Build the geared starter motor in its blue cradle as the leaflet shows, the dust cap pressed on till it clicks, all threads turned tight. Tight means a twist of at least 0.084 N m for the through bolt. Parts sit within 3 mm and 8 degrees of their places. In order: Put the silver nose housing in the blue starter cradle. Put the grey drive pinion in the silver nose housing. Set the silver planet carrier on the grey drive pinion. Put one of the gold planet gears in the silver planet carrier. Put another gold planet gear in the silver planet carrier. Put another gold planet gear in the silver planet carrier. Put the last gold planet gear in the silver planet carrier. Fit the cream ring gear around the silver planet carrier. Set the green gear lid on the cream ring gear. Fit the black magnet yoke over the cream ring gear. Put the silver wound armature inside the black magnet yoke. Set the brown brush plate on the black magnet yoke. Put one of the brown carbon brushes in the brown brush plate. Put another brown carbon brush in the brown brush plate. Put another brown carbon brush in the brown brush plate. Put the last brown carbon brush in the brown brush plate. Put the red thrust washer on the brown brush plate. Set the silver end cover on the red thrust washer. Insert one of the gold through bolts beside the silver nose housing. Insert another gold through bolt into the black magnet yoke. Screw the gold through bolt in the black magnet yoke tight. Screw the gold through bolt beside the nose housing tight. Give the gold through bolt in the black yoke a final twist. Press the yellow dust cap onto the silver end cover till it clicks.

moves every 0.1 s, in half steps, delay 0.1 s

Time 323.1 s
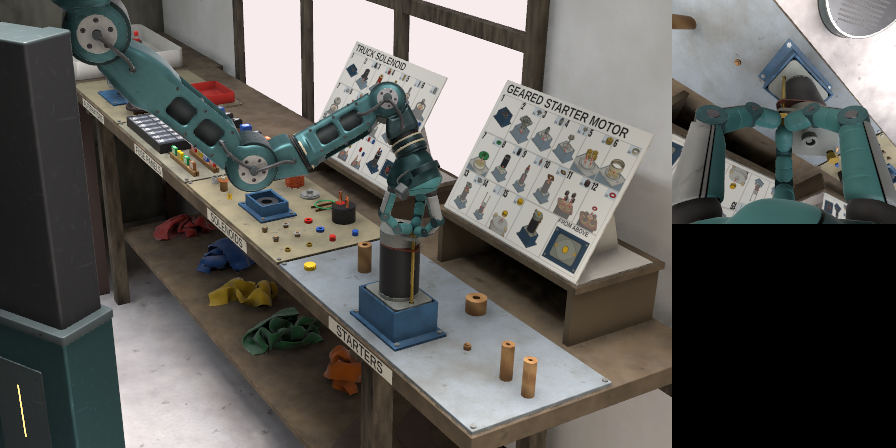C523 R535686662500600502442499581005t500487636i509505634m491505634e463650659

R502502499496524502500i504502505m496502505
R502492499498434501500i504502505m496502505
R499496498498392501500i504502504m496502504
R497500499497382499500
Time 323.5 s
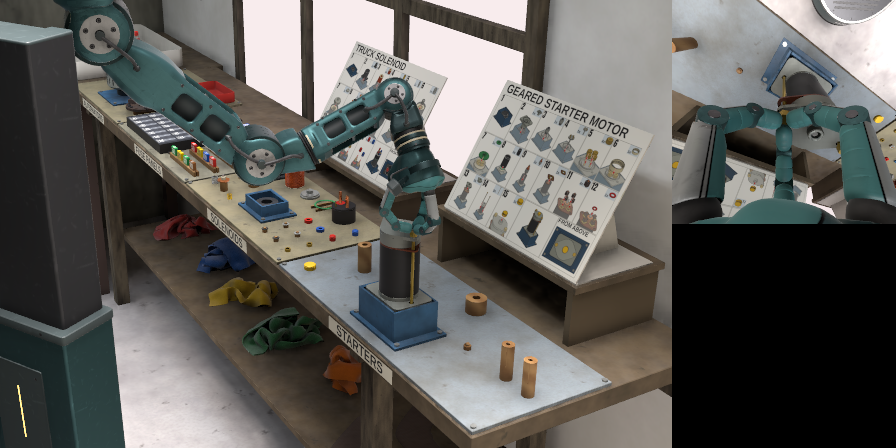C523 R536685662500600501438499579008t500489636i511506638m489507638e465647661

R496502497499382498500t500499501i502501502m501499499
R499502498500390500500m502499498
R502500499501432497500i499500499m502499497
R502500499501476497500i498499497
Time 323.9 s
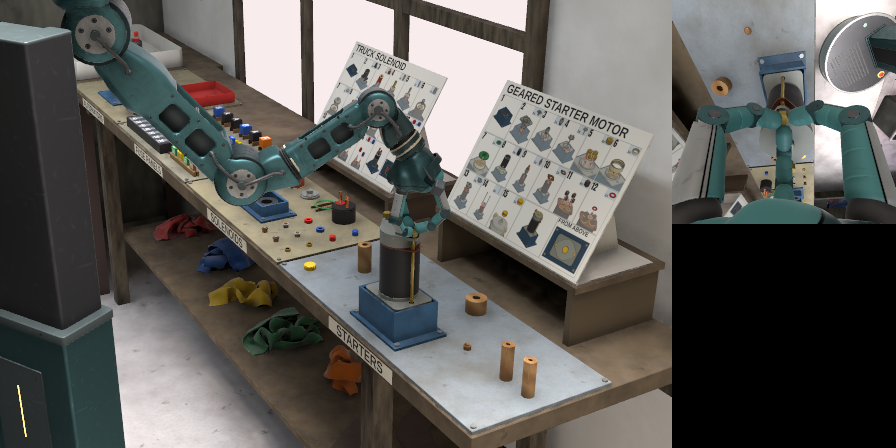C523 R535685662500600500400500508010t500488637i512507639m489507638e459654654

hold
hold
R498510501
R498518501501508502500
